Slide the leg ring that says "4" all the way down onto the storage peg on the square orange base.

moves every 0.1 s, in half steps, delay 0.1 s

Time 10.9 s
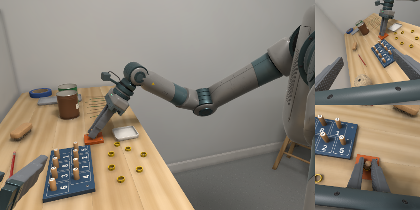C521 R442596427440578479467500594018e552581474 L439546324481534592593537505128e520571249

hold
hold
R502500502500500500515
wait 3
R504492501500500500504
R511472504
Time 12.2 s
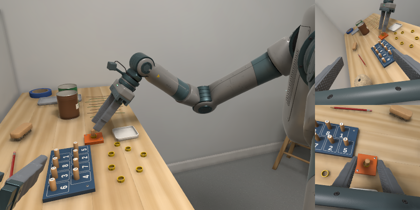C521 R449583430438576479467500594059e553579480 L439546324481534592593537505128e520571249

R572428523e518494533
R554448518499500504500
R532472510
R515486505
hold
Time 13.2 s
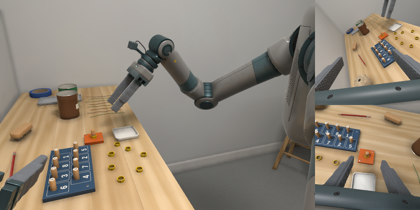C521 R461571434436573478467500594070e556578485 L439546324481534592593537505128e520571249

hold
hold
hold
hold
hold
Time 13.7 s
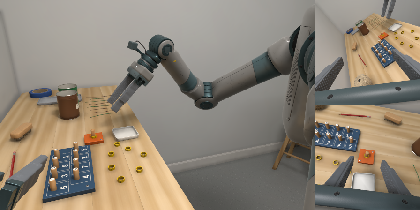C521 R461571434436573478467500594070e556578485 L439546324481534592593537505128e520571249

done
